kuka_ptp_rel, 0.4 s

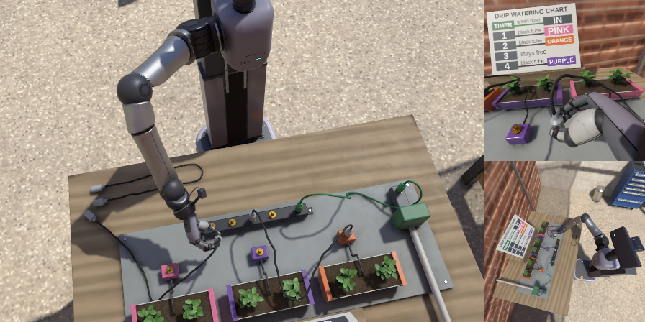R joints 120 47 12 89 101 -16 -94, 598 -259 950, 32 71 -63, 87 -49 -11, 16, tips 12 24 105, 19 52 106, 5 52 105, -8 36 47. Torso joints 832. Base. Camera 997 -300 2263, -42 13 -90, 30 95 0

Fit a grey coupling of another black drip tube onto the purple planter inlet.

PTP_REL {A1 -11.72, A2 -4.30, A3 6.49, A4 -8.33, A5 -2.57, A6 -11.16, A7 2.69}
GRIP(1.0)
